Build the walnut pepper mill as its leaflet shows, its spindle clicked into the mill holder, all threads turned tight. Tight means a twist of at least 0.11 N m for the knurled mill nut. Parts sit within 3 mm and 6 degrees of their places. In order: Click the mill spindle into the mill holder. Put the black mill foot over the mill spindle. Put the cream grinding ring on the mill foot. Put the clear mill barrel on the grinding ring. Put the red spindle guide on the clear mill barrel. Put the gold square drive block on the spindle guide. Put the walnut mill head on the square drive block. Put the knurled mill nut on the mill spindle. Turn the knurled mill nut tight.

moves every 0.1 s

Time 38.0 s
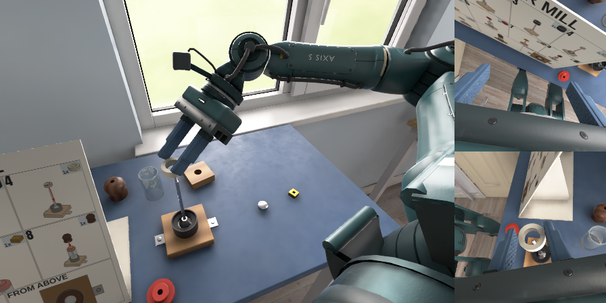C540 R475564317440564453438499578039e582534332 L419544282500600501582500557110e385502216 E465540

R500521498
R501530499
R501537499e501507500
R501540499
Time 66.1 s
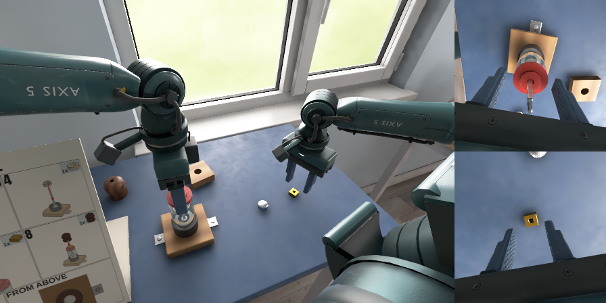C540 R544609344500600500431500572042e609544307 L476584318501600500470500596066e426510266 E465540

R496522499 L498462498
R498520499500500500468 L495454495
R499512500 L487455487
L479463478e480477475
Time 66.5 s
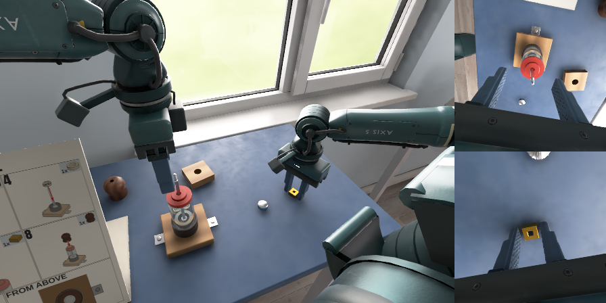C540 R543616344500600500431501572024e607544310 L472566314501600500470500596066e423502260 E465540

R499501500 L471477469e471480470
L466490464
R500500500 L463500462
L463506461
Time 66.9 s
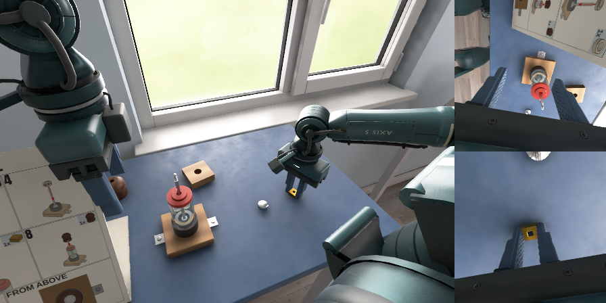C540 R543616344500600500431501572020e607544310 L458562299501600501471500596066e409496247 E465540

L463509461
L464511462e468502462
L464513461
L465513462
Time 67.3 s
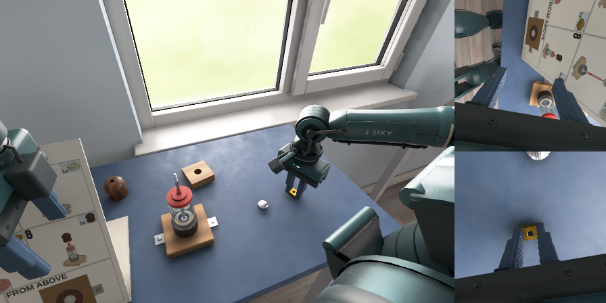C540 R543616344500600500431500572020e607544310 L443567282501600501470500596066e394497230 E465540

L465514463
L466515463e476514456
L472515469e482513462
L480513478
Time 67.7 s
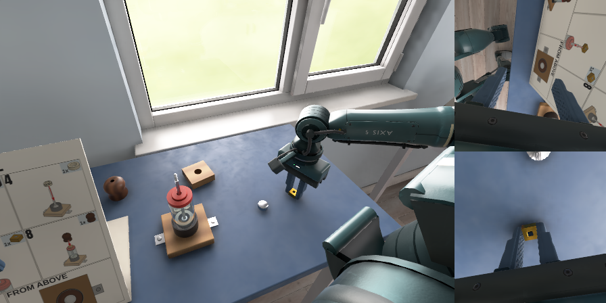C540 R543616344500600500431500572020e607544310 L430573268501600501470500596066e383503212 E465540

L489509488
R500500500 L496503495
hold
L500500500
R500499500
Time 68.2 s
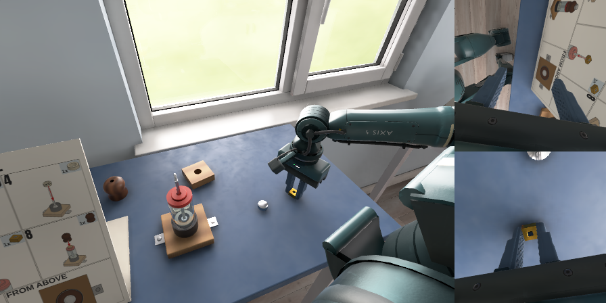C540 R543616344500600500431500572020e607544310 L428574266501600500470500596066e382506208 E465540

R499490500
R498478499
R488469495
R476465490500501500500
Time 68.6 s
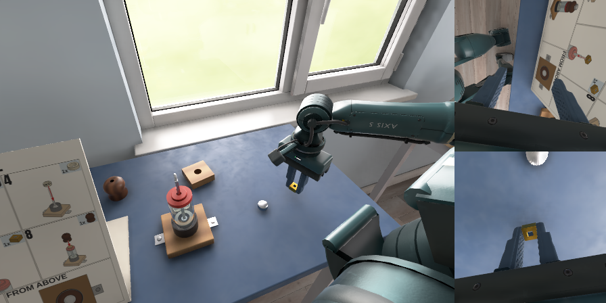C540 R541608343500600500431500572020e607544310 L428574266500600500470500596066e381506208 E465540

R466465487500504500500
R462466485500506500500
R460468484500507501500
R458469483500509501500e469479528
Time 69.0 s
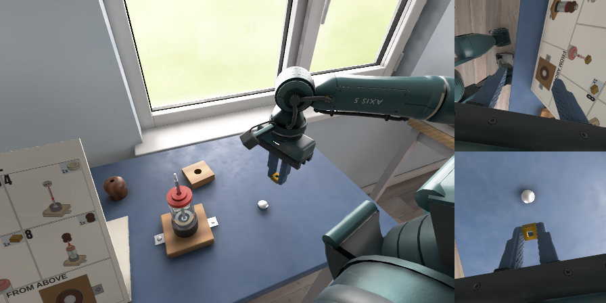C540 R526593337500600500436500577020e599538320 L428574266500600500470500596066e382506208 E465540

R458470483499510501500e465475527
R458470483499510500500e463473525
R458471484500509501500e461473521
R457471484500510501500
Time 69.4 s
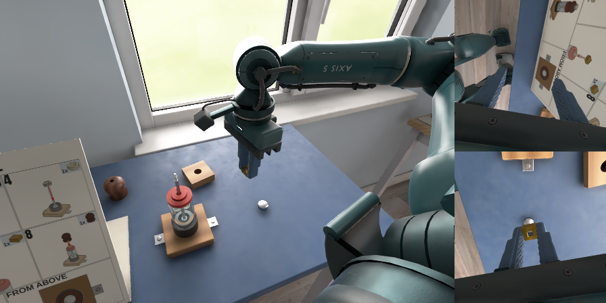C540 R508580330500600500448500585020e583527330 L428574266500600500470500596066e382506208 E465540

R457472483500510501500
R456473483500509501500
R456475483500508501500
R457478483500507500500
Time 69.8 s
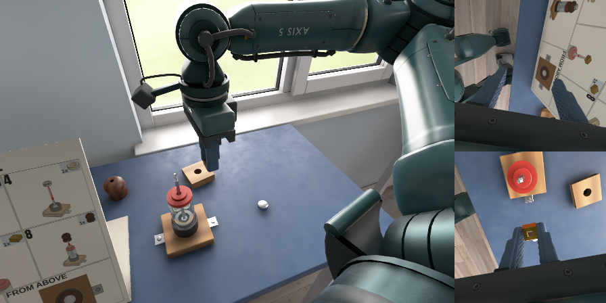C540 R490568323500600501460500592020e563516336 L428574266500600500470500596066e382506208 E465540

R465488487500504500500e462482501
R476499491500502501500
R488503496
hold
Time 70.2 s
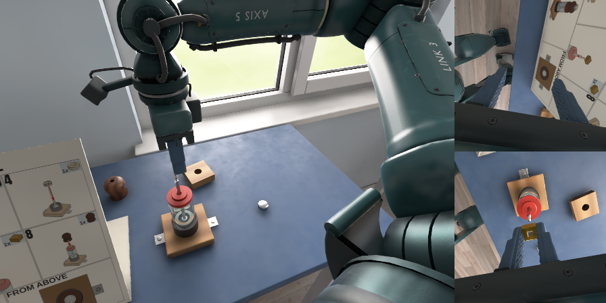C540 R479566318500600501464499593020e551511336 L428574266500600500470500596066e382506208 E465540

R500501500
hold
hold
hold
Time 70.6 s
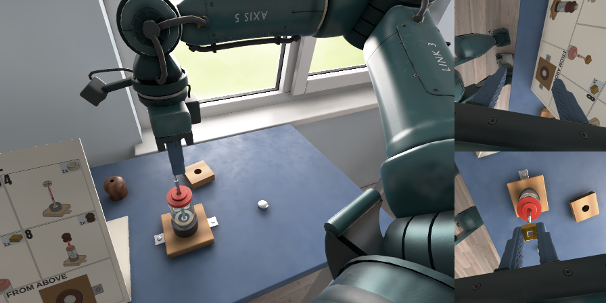C540 R479566318500600501464499593020e551512336 L428574266500600500470500596066e382506208 E465540

R497505499
R495510498
R495512498
R498511498
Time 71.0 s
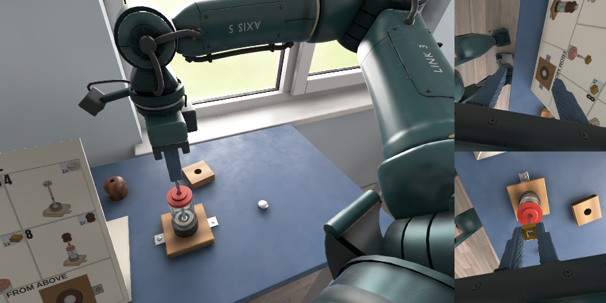C540 R477570318500600501464499593020e550513337 L428574266501600500470500596066e382506208 E465540

R500507499
hold
hold
R500501500
R500503500
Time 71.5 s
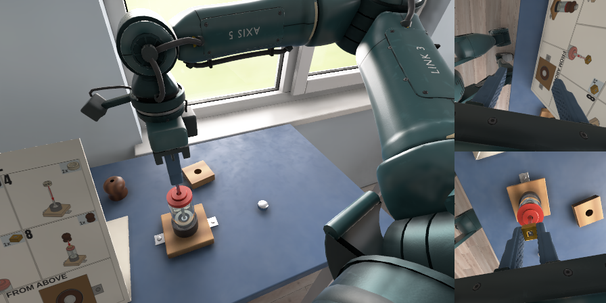C540 R477572318500600501464499593020e549513337 L428574266500600500470500596066e382506208 E465540

R500505500
R500506500
R500506500
R500505500
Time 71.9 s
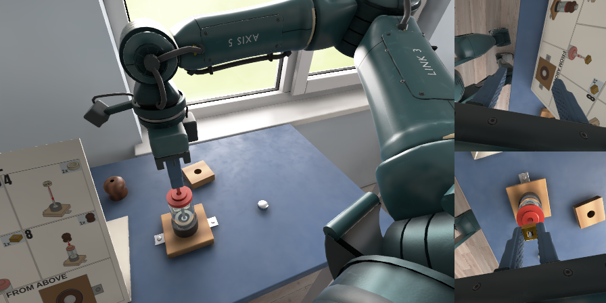C540 R477574318500600501464499593020e549515337 L428574266500600500470500596066e382506208 E465540

R500505500
R500506500
R500506500
R500505499
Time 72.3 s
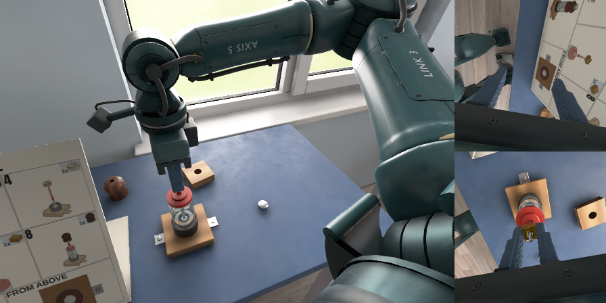C540 R477577318500600501464499593020e549516338 L428574266500600500470500596066e382506208 E465540

R500505499
R500506500
R500506500
R500506500
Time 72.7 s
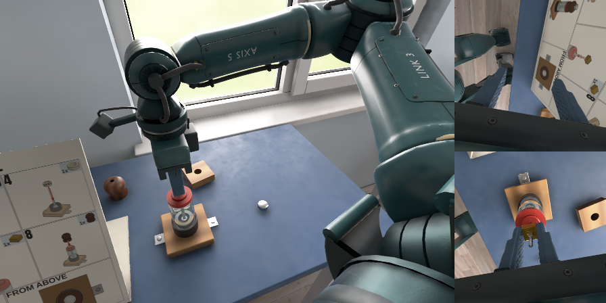C540 R477579318500600501464499593020e548517338 L428574266500600500470500596066e382506208 E465540

R500506500
R500506499
R500505499
R500506500
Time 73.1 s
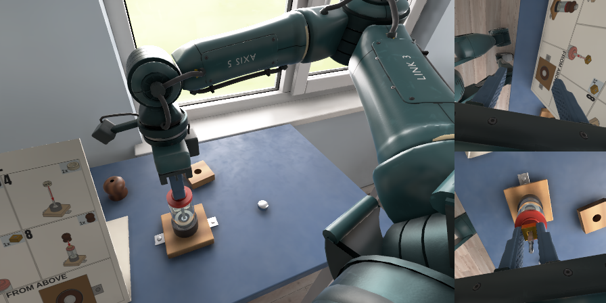C540 R477581318500600501464499593020e548518339 L428574266500600500470500596066e382506208 E465540

R500506500
R500505499
R500505499
R500506499
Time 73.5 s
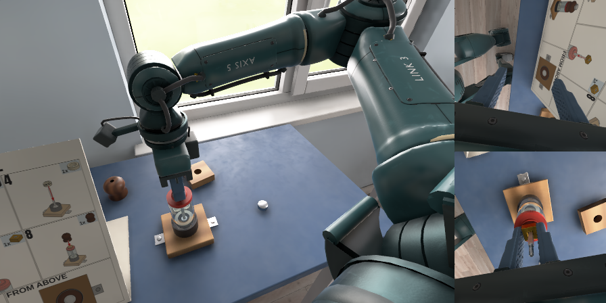C540 R477583318500600501464499593020e548518339 L428574266500600500470500596066e382506208 E465540

R500500500500500500500
hold
hold
R500500500
hold
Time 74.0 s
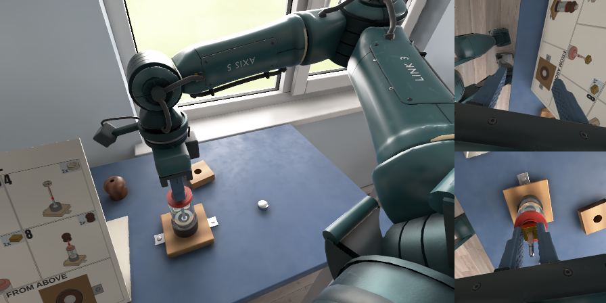C540 R477582318500600501464499593020e548518339 L428574266500600500470500596066e382506208 E465540

R500500500500500500521
hold
hold
hold
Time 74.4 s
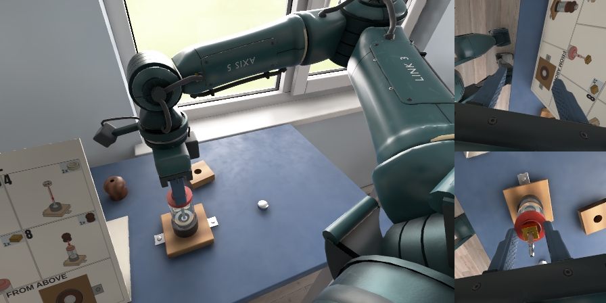C540 R477582318500600501464499593041e548518339 L428574266500600500470500596066e382506208 E465540

hold
hold
R500487501500500500532
R501473502
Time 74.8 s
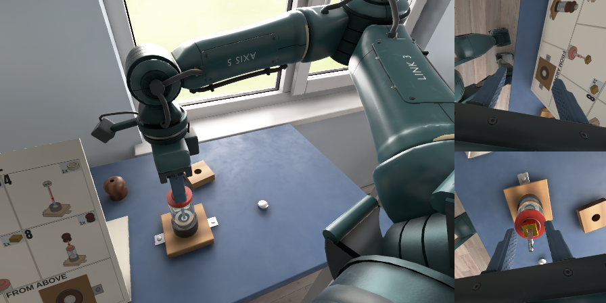C540 R477579318500600501464499593046e548518338 L428574266500600500470500596066e382506208 E465540

R506461505
R510457509
R509464515
R503476520500499499500
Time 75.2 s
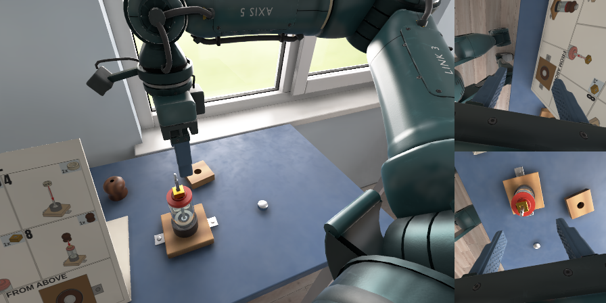C540 R480563323499600501464499593073e553513336 L428574266500600500470500596066e381506208 E465540

R489494524e492497500
R476510525500498499500
R467521523500498500500
R463525520500498500500
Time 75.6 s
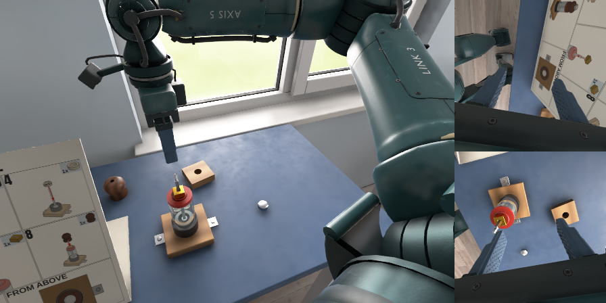C540 R470567333500600500462500592073e546514337 L428574266500600500470500596066e382506208 E465540

R460528517500498500500
R460529514500498500500
R459529512500497501500
R459529511
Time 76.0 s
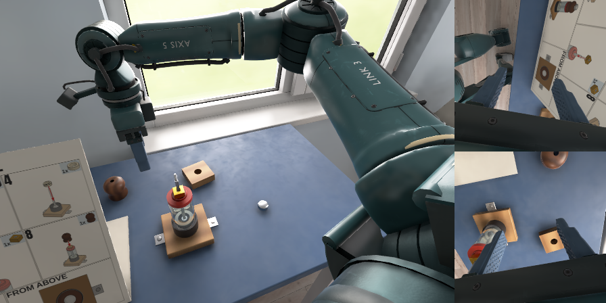C540 R453579339500600499458501591073e529520338 L428574266500600500470500596066e382506208 E465540

R459530510501498501500
R459530509501498500500
R459529509500498500500
R461528508500498501500
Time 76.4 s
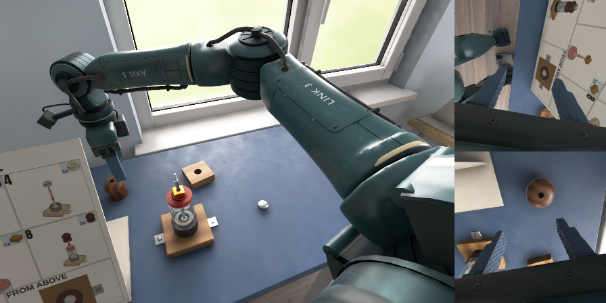C540 R435591343501600499456501590073e511529334 L428574266500600500470500596066e382506208 E465540

R468523506
R476517503
R486509501
R495503501
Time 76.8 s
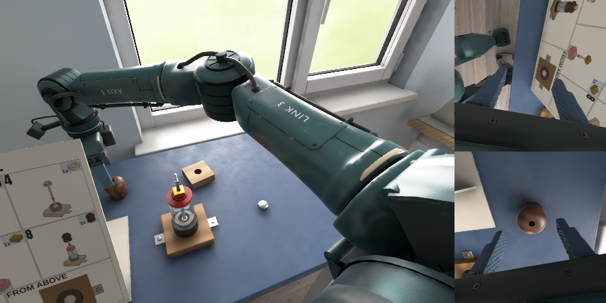C540 R427597344500600500455500589073e500535328 L428574266500600500470500596066e382506208 E465540

hold
hold
R501510501
R502521501500500499500
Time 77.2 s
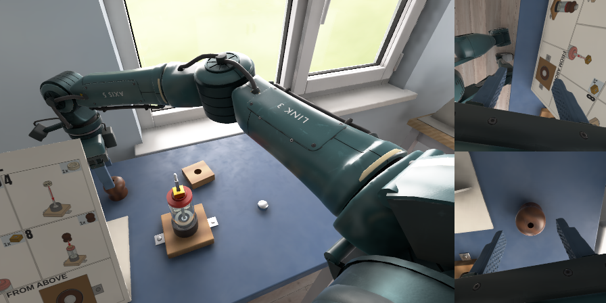C540 R427600345500600500455500589073e500536328 L428574266500600500470500596066e382506208 E465540

R502528501
R501528501
R501525500
R500520500
